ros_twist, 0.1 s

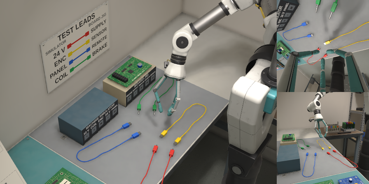R 400 -147 126, -10 43 -90, -89 -44 -12, 30, tips 0 -21 199, 19 11 200, -19 11 200. Base. Camera -284 1001 1407, 44 -61 -66, -81 -59 1

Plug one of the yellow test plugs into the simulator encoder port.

twist: {linear: {x: -0.052, y: -0.003, z: -0.050}, angular: {x: 0.27, y: -0.48, z: 0.80}}
gripper: {position: 0.030}
thumb: {thumb_x: 0.000, thumb_y: 0.000, thumb_z: 0.000}
index: {index_x: 0.000, index_y: 0.000, index_z: 0.000}
middle: {middle_x: 0.000, middle_y: 0.000, middle_z: 0.000}
cmd_vel: {linear: {x: 0.000, y: 0.000}, angular: {z: 0.00}}
